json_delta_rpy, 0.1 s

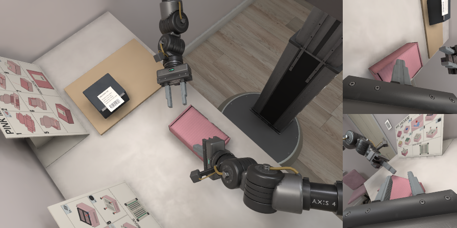R 444 -183 135, 60 79 -14, 74 -61 -29, 39. L 494 -36 89, 0 -68 -73, -51 -63 59, 0. Base. Camera 658 107 864, -22 -34 -91, -74 67 -7

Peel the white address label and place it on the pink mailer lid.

{"right": {"position": {"x": 5.6, "y": -10.2, "z": 2.7}, "rotation": {"roll": 3.7, "pitch": 3.4, "yaw": -4.7}, "grip": 0.31}, "left": {"position": {"x": -3.6, "y": -1.2, "z": 1.7}, "rotation": {"roll": 0.7, "pitch": -2.7, "yaw": -2.9}}}
